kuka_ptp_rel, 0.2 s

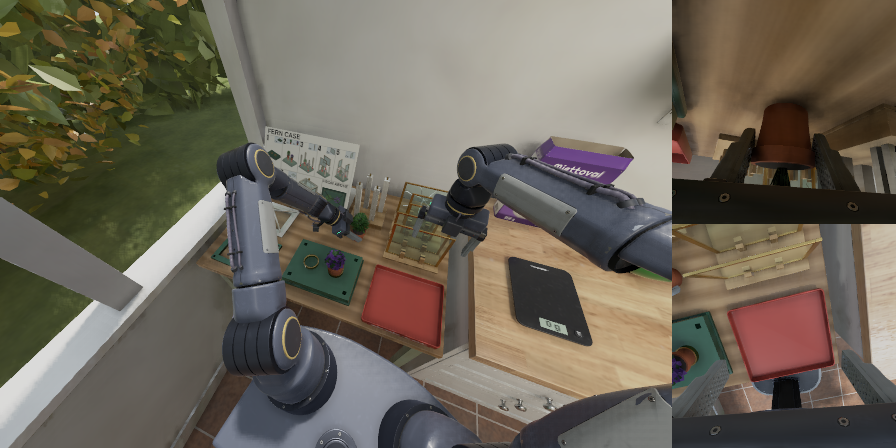R joints -27 30 6 87 -20 76 40, 444 -34 283, 0 0 -100, 0 -100 0, 110. L joints 27 50 6 93 42 34 -124, 549 219 37, 34 -62 -71, 88 48 0, 54. Torso joints 531. Base. Camera 41 38 740, 56 30 -77, 48 -88 0

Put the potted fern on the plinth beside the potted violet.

L: PTP_REL {A1 -0.62, A2 -1.72, A3 -0.36, A4 0.55, A5 -0.45, A6 0.81, A7 1.32}
L: GRIP(44.5)
